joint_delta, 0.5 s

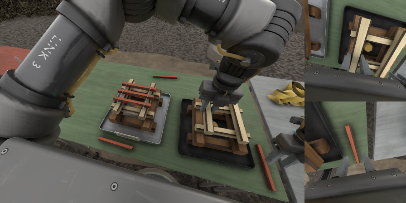R joints 124 60 -131 137 -77 18 -21, 307 -392 67, -26 -1 -97, 3 -100 0, 40. L joints 123 -19 -106 88 -63 32 22, 411 -128 155, 0 0 -100, 3 -100 0, 25. Torso joints 613. Base. Camera 123 16 521, 59 15 -79, 24 -97 0

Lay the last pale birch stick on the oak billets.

R500501500500500500499500 L496481495472501501493489
